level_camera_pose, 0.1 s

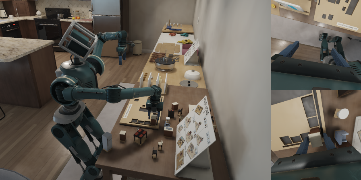R 136 790 1128, 0 100 0, 98 0 -20, 49. L -96 533 1553, 0 100 0, -20 0 -98, 110. Base. Camera 855, 1 46 89, 100 -1 0
R534698532500600500598500480049 L476633638500600500480500402110 B500500500

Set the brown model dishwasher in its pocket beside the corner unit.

R533689531500600500598500480050
